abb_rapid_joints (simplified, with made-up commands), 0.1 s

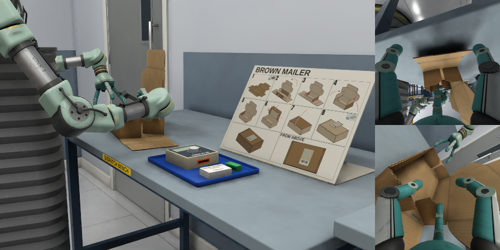R joints 27 16 -28 80 124 -85 9, 475 26 901, -5 97 -24, 87 16 46, 71, tips 0 -41 146, 43 25 147, -32 24 146. L joints 9 57 -3 90 118 -103 -114, 422 423 872, 18 -49 -85, 87 49 -10, 142, tips 0 82 146, 71 -41 146, -71 -41 147. Torso joints 424. Base. Camera 188 -1342 1125, 32 93 -20, 95 -32 0
T_ROB_R: MoveAbsJ [27.4,16.3,-28.5,80.1,123.7,-85.1,9.5], v10, fine, tool0;
T_ROB_R: g_MoveTo 71.3;
T_ROB_R: Set_thumb [0.0,-41.5,145.8];
T_ROB_R: Set_index [42.8,24.8,146.9];
T_ROB_R: Set_middle [-31.7,24.5,145.9];
T_ROB_L: MoveAbsJ [9.4,56.6,-2.6,90.3,118.3,-103.3,-114.5], v10, fine, tool0;
T_ROB_L: g_MoveTo 142.1;
T_ROB_L: Set_thumb [0.0,82.4,146.4];
T_ROB_L: Set_index [70.6,-41.0,146.4];
T_ROB_L: Set_middle [-71.0,-41.2,146.6];
Set_torso [423.5];
Set_base [0.0,0.0,0.0];

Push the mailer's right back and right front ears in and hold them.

T_ROB_R: MoveAbsJ [26.8,15.6,-27.9,77.5,123.7,-86.1,5.7], v150, fine, tool0;
T_ROB_R: g_MoveTo 82.7;
T_ROB_R: Set_thumb [0.0,-49.8,146.4];
T_ROB_R: Set_index [42.6,24.8,147.0];
T_ROB_R: Set_middle [-42.2,24.6,146.9];
T_ROB_L: MoveAbsJ [11.0,56.6,-4.6,91.5,116.0,-103.1,-110.8], v80, fine, tool0;
T_ROB_L: Set_thumb [0.0,82.3,146.4];
T_ROB_L: Set_index [70.1,-40.9,146.8];
T_ROB_L: Set_middle [-70.3,-40.9,146.5];
